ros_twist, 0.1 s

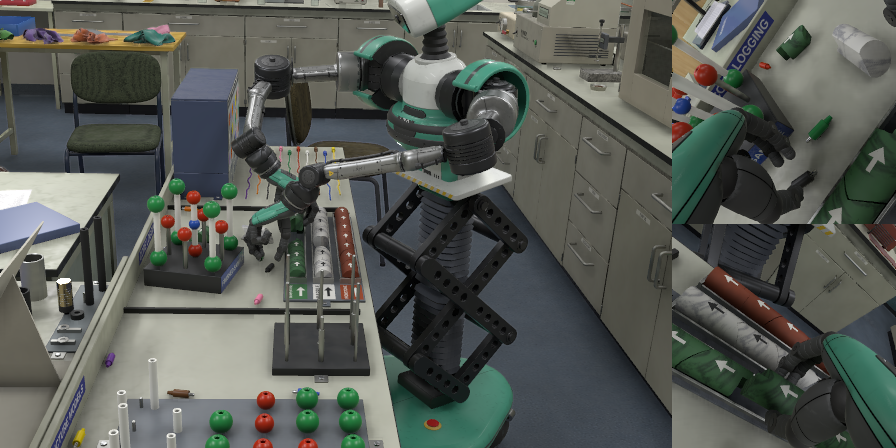R 417 -38 855, -2 2 -100, -86 51 2, 31, tips 15 26 124, 24 71 125, 6 72 125, -10 43 56, -22 42 51. L 554 85 839, 7 5 -100, -62 78 0, 27, tips 15 -26 124, 23 -68 126, 6 -68 125, -10 -40 66, -21 -39 60. Base. Camera 1365 1590 1562, -51 -78 -36, -84 54 3

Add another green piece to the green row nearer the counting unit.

right_twist: {linear: {x: -0.010, y: 0.000, z: -0.049}, angular: {x: 0.00, y: 0.00, z: 0.00}}
right_gripper: {position: 0.016}
right_thumb: {thumb_x: 0.000, thumb_y: 0.000, thumb_z: 0.000}
right_index: {index_x: 0.000, index_y: 0.000, index_z: 0.000}
right_middle: {middle_x: 0.000, middle_y: 0.000, middle_z: 0.000}
right_ring: {ring_x: 0.000, ring_y: 0.000, ring_z: 0.000}
right_little: {little_x: 0.000, little_y: 0.000, little_z: 0.000}
left_twist: {linear: {x: 0.003, y: 0.004, z: -0.054}, angular: {x: 0.00, y: 0.00, z: 0.00}}
left_gripper: {position: 0.026}
left_thumb: {thumb_x: 0.004, thumb_y: -0.012, thumb_z: -0.002}
left_index: {index_x: 0.000, index_y: 0.026, index_z: -0.005}
left_middle: {middle_x: 0.000, middle_y: 0.016, middle_z: 0.000}
left_ring: {ring_x: 0.000, ring_y: 0.000, ring_z: 0.000}
left_little: {little_x: 0.000, little_y: 0.000, little_z: 0.000}
cmd_vel: {linear: {x: 0.000, y: 0.000}, angular: {z: 0.00}}
